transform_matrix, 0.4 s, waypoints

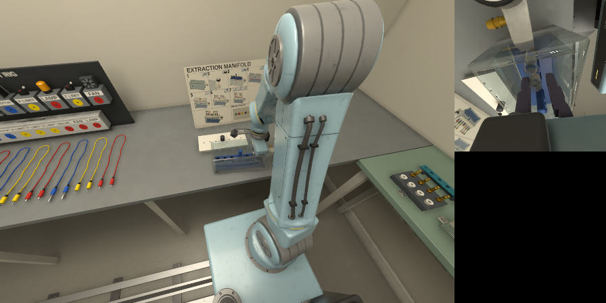R 391 -58 85, 0 0 -100, -99 15 0, 24. Base. Head -15 52. Camera 13 165 608, 60 -16 -79, -26 -97 0
matrix: -0.149 -0.989 0.002 0.391 -0.989 0.149 0.000 -0.058 0.000 -0.002 -1.000 0.085; gripper: 0.024
base: 0.000 0.000 0.000
head: -0.262 0.906

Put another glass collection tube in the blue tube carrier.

matrix: -0.149 -0.989 0.002 0.394 -0.989 0.149 0.000 -0.068 0.000 -0.002 -1.000 0.134
